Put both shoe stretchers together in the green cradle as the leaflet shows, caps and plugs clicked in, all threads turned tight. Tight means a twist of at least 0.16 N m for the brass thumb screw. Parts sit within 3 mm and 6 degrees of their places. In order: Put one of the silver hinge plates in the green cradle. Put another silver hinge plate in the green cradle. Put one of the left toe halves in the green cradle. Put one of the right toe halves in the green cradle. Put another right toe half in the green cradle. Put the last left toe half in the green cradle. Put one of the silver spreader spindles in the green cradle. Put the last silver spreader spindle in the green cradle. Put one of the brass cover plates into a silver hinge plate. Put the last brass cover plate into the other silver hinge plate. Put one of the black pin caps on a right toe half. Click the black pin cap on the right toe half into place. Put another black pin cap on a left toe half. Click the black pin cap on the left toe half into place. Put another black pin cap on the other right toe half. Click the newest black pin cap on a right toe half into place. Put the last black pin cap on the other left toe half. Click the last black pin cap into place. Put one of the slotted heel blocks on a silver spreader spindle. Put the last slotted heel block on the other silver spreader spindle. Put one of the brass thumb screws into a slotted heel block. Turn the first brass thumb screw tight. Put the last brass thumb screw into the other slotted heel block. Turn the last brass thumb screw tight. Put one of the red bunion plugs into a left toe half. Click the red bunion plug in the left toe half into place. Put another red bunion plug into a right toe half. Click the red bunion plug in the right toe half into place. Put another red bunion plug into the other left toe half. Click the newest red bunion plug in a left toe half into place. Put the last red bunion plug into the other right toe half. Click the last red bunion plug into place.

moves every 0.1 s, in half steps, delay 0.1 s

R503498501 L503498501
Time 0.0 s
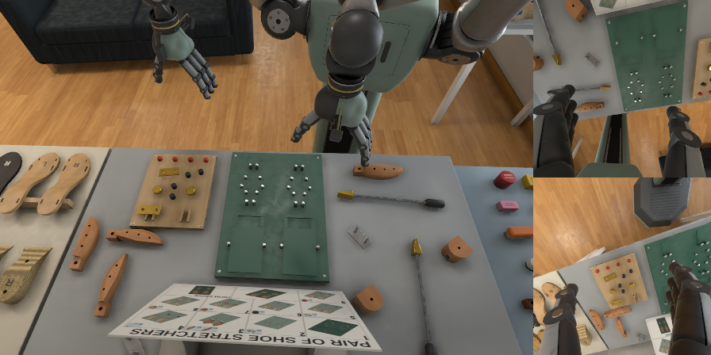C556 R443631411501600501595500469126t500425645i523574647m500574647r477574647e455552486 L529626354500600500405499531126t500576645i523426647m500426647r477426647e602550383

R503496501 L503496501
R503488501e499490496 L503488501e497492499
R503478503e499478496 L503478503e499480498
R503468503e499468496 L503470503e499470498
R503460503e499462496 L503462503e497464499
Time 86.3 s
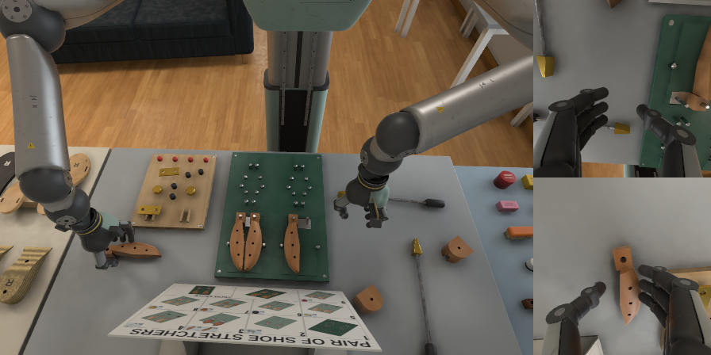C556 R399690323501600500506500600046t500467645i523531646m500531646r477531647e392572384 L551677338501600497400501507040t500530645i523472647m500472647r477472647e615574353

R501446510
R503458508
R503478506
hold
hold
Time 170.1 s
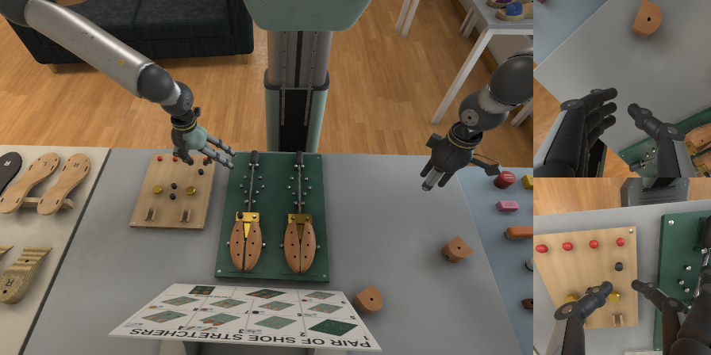C556 R443683387501600501600499494026t500477645i523602629m500521647r477603629e380574404 L596663353500600499433499426015t500517645i523484647m500485647r477485647e653558386

R500520500
hold
hold
hold
hold
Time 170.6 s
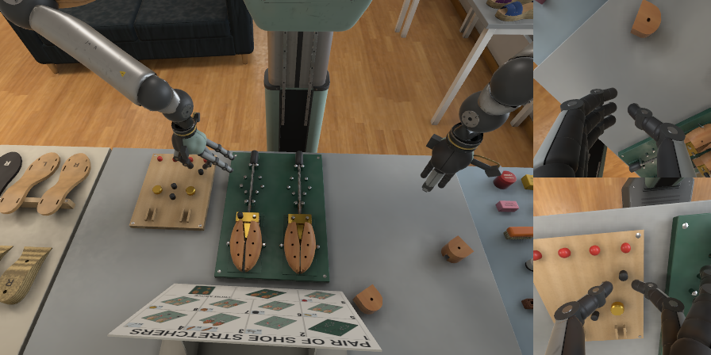C556 R443686387501600500600499494026t500477645i523602629m500521647r477603629e381575404 L596663352500600499433500426015t500517645i523484647m500485647r477485647e653558386

hold
hold
hold
R504512501
R504528503
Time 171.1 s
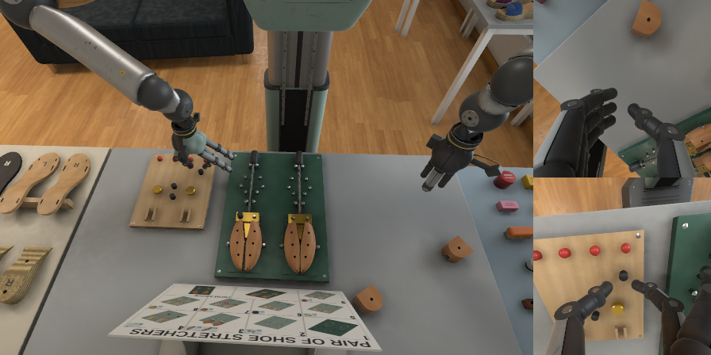C556 R444687387501600500600499494026t500477645i523602629m500521647r477603629e381576403 L596663352500600499433500426015t500517645i523484647m500485647r477485647e653558386

R502532504
R502526502
R500516502
hold
R500500502
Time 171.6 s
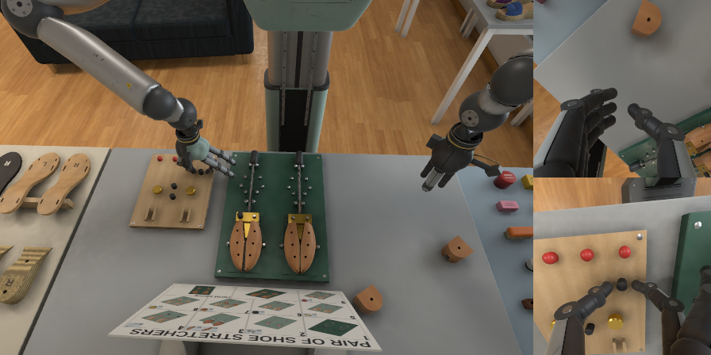C556 R444693387501600500600499494026t500477645i523602629m500521647r477603629e382579402 L596663352500600499433500426015t500517645i523484647m500485647r477485647e653558386

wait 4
Rt500503500m500497500
Rt500504500m500495500
hold
Rt500505500m500495500
Rm500495500
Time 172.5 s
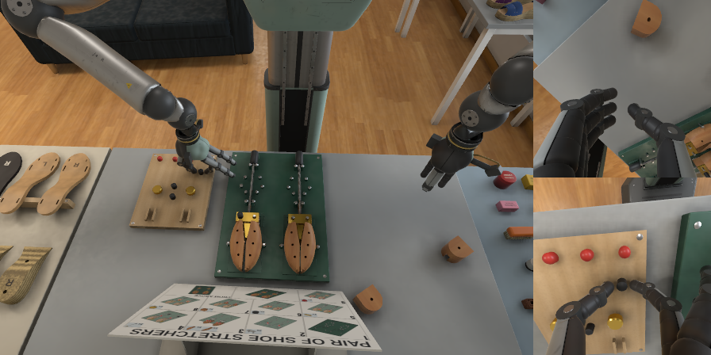C556 R444693387501600500600499494019t500480645i523602629m500517646r477603629e382579402 L596663352500600499433500426015t500517645i523484647m500485647r477485647e653558386

Rt500505500m500495500
Rt500505500m500495500
Rt500501499m500498499
Rt500503498i500499501m500493497r500498502
Rt500507497i500497503m500489495r500494505
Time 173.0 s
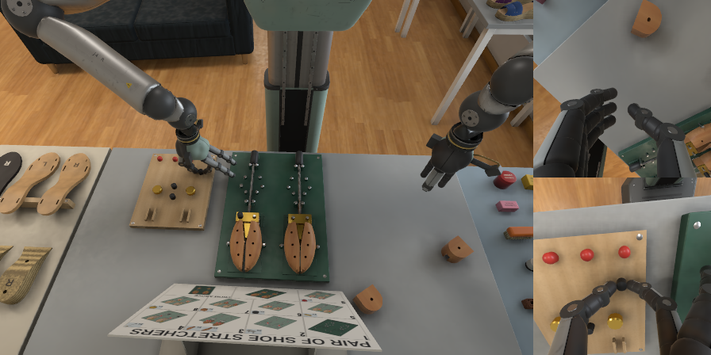C556 R444693387501600500600499494013t500483645i523602629m500514647r477603629e382579402 L596663353500600499433500426015t500517645i523484647m500485647r477485647e653558386

R500492502t500508497i500494505m500487495
R500476502i500494505m500488495r500494505
R500462500i500494505r500494505
R502450500i500494505r500494505e496474499
R507440495i500493505r500493505
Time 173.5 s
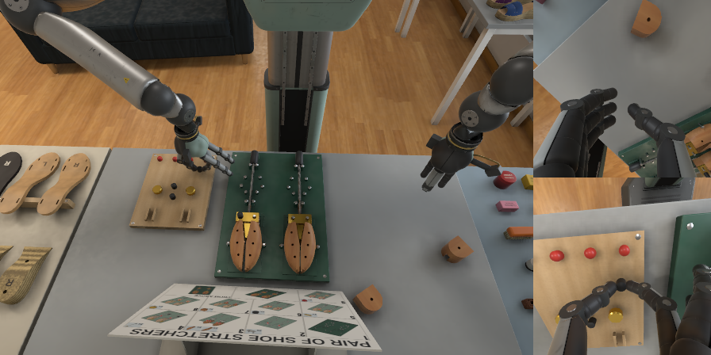C556 R444687387501600500600499494011t500483644i523595635m500512646r477595636e381575403 L596663352500600499433500426015t500517645i523484647m500485647r477485647e653558386

R514436486i500493504r500494504
R529442472i500493504
R547448456i500493504r500496502
R565464440i500493504r500496502
R578482426i500493504r500496502
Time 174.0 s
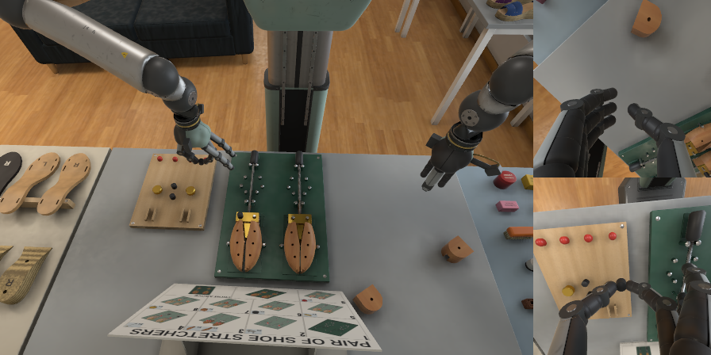C556 R452672379501600500600499494011t500483644i523585641m500512646r477587641e388571389 L596663353500600499433500426015t500517645i523484647m500485647r477485647e653558385

R585494421i500494503r500496502e584498397
R587498421r500495502e587496407
R585498421e587494421
R585498421r500496502e594482426
R576504428e587488441
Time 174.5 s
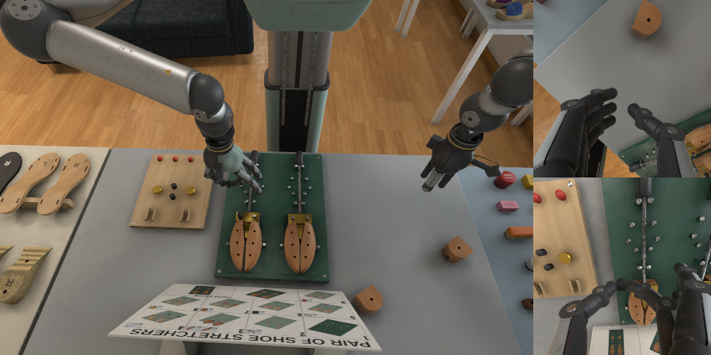C556 R475671357500600501600500494011t500483644i523578645m500512646r477580644e411569365 L596663352500600499433500426015t500517645i523484647m500485647r477485647e653558386

R563518440e573508459
R541528461e551518476
R516530484
R500522498
R496510502
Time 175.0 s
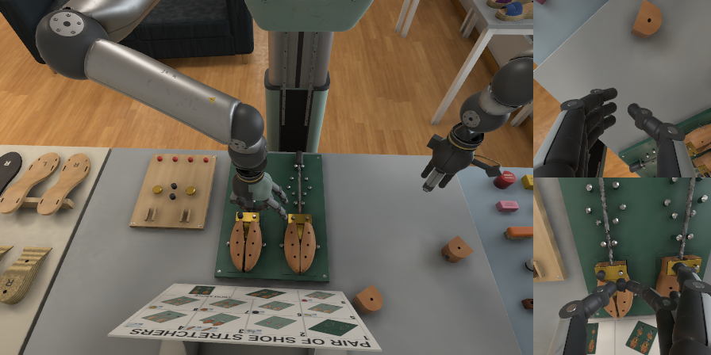C556 R487677345500600501600500494011t500483644i523578645m500512646r477578645e423572358 L596663352500600499433499426015t500517645i523484647m500485647r477485647e653558386

hold
hold
hold
hold
hold
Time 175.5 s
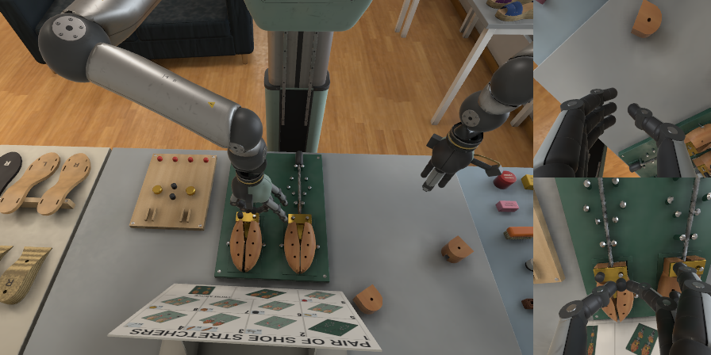C556 R487678345500600501600500494011t500483644i523578645m500512646r477578645e423572359 L596663352500600499433499426015t500517645i523484647m500485647r477485647e653558386

hold
hold
R498508502
R496518502
R497520504
R498516502
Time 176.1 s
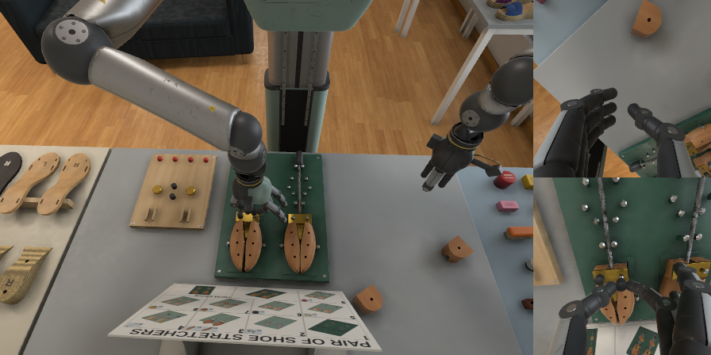C556 R486681345500600501600500494011t500483644i523578645m500512646r477578645e423574359 L596663352500600499433499426015t500517645i523484647m500485647r477485647e653558386

R498508500
R498502502
hold
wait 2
R498506502
R498512502
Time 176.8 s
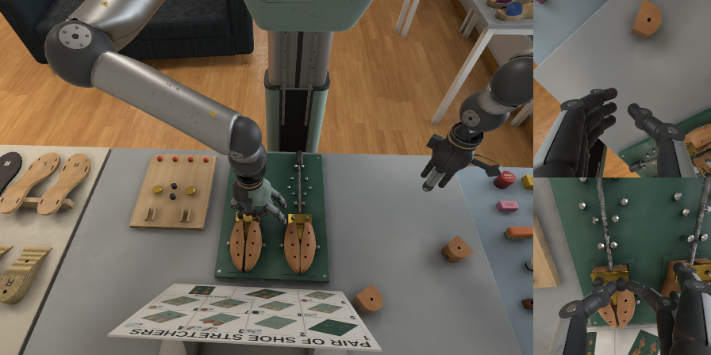C556 R487682345500600501600500494011t500483644i523578645m500512646r477578645e423576359 L596663352500600499433499426015t500517645i523484647m500485647r477485647e653558386

R498510502
hold
R498498502
hold
hold
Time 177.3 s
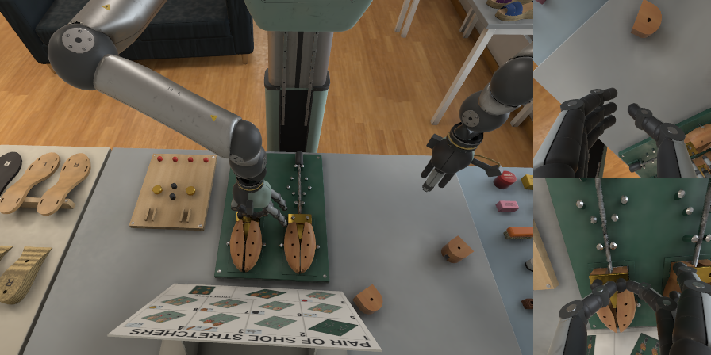C556 R487684345500600501600500494011t500483644i523578645m500512646r477578645e424576359 L596663352500600499433499426015t500517645i523484647m500485647r477485647e653558386

hold
R498500502t500504499m500494498
R498502502t500499500m500499500
Rm500501500
Rt500499500
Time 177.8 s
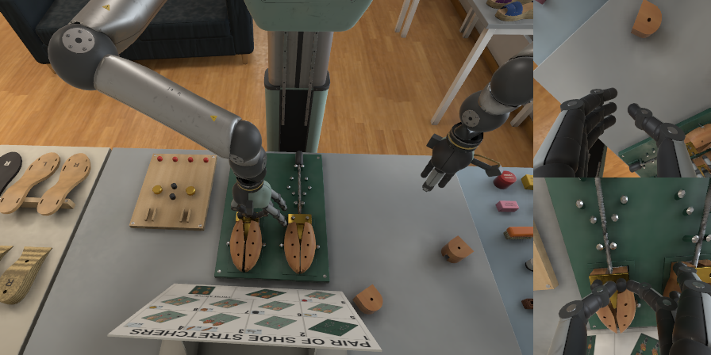C556 R487685345500600501600500494013t500482645i523578645m500513647r477578645e424577359 L596663352500600499433499426015t500517645i523484647m500485647r477485647e653558386

Rt500499500m500501500
R498498502t500499500
R498490502t500497500m500503500
R498484502
R498482500i500506497m500504500r500506497
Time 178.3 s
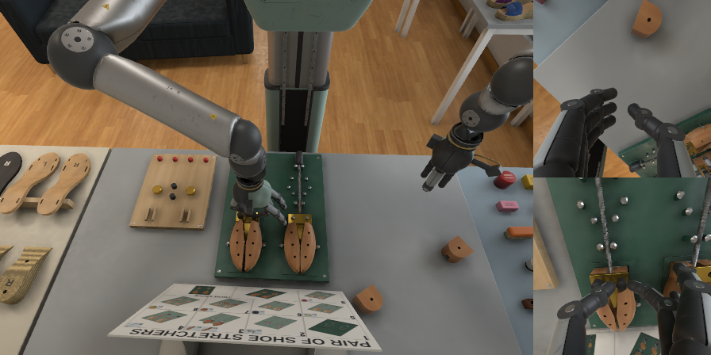C556 R486683345500600501600500494018t500480645i523578645m500516646r477578645e423576359 L596663352500600499433499426015t500517645i523484647m500485647r477485647e653558386

R498484502i500514492r500514492
R498490502i500514492r500514492
Ri500513491r500513491
Ri500512492m500501500r500512491
Ri500509493r500509493
